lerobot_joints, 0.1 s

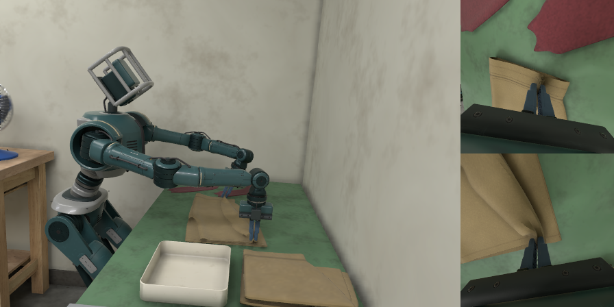R joints 80 26 -78 42 -102 89 -75, 628 -292 29, 0 0 -100, 100 0 0, 5. L joints 80 20 -83 61 95 -104 -48, 506 135 31, -38 0 -93, 93 0 -38, 5. Torso joints 295. Base. Camera 559 -1478 551, -3 98 -20, 100 4 7
{"right_j1.pos": 80.4, "right_j2.pos": 26.4, "right_j3.pos": -77.7, "right_j4.pos": 42.0, "right_j5.pos": -101.8, "right_j6.pos": 88.8, "right_j7.pos": -75.1, "right_grip.pos": 4, "left_j1.pos": 79.5, "left_j2.pos": 19.9, "left_j3.pos": -83.3, "left_j4.pos": 61.0, "left_j5.pos": 94.7, "left_j6.pos": -104.4, "left_j7.pos": -47.9, "left_grip.pos": 5, "t1.pos": 295.4, "forward.pos": 0.0, "left.pos": 0.0, "turn_left.pos": 0.0}

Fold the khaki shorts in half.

{"right_j1.pos": 82.2, "right_j2.pos": 29.7, "right_j3.pos": -77.2, "right_j4.pos": 48.6, "right_j5.pos": -101.1, "right_j6.pos": 92.0, "right_j7.pos": -71.9, "right_grip.pos": 3, "left_j1.pos": 80.3, "left_j2.pos": 22.3, "left_j3.pos": -82.3, "left_j4.pos": 66.3, "left_j5.pos": 95.0, "left_j6.pos": -104.6, "left_j7.pos": -45.0, "left_grip.pos": 3, "t1.pos": 295.5, "forward.pos": 0.1, "left.pos": 0.0, "turn_left.pos": 0.0}
